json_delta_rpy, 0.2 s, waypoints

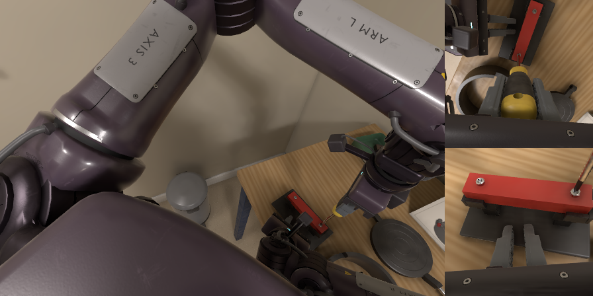R 385 -12 884, 73 -7 -68, -10 -100 0, 13. L 404 -69 1084, 1 0 -100, 99 -11 1, 32. Base. Camera 112 43 1508, 48 36 -81, 60 -80 0

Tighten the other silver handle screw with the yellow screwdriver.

{"right": {"position": {"x": 0.3, "y": -0.9, "z": -7.4}, "rotation": {"roll": 0.0, "pitch": 0.8, "yaw": 0.1}}, "left": {"position": {"x": -0.1, "y": -0.3, "z": -3.2}, "rotation": {"roll": -0.3, "pitch": 0.3, "yaw": 22.9}, "grip": 0.00}, "base": {"forward": 0.0, "left": 0.1, "turn_left": 0.0}}
